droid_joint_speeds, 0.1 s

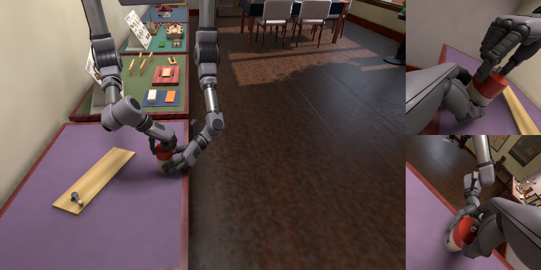R joints 4 -4 74 -147 80 83, 379 -36 103, 0 -1 -100, -1 100 -1, 38, tips 13 8 124, 23 79 126, 5 43 72, -11 40 64, -27 37 58. L joints 8 -5 44 90 -53 -49, 374 -34 40, -16 -91 -38, -98 18 -1, 54, tips 15 -14 124, 24 -83 125, 5 -83 126, -12 -43 56, -28 -40 51. Torso joints 674. Base. Camera 1152 -79 706, -79 20 -58, 24 97 -1

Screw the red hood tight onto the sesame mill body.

[-0.52, -0.09, 0.56, -0.26, -0.97, 1.43, 0.77, -0.014, -0.135, 0.031, 0.009, 0.115, 0.040, 0.000, 0.000, 0.000, 0.000, 0.000, 0.000, 0.000, 0.000, 0.000, 0.00, 0.00, 0.00, 0.00, 0.00, 0.00, 0.59, 0.000, 0.000, 0.000, 0.000, 0.000, 0.000, 0.000, 0.000, 0.000, 0.000, 0.000, 0.000, 0.000, 0.000, 0.000, 0.000, 0.000, 0.000, 0.00]
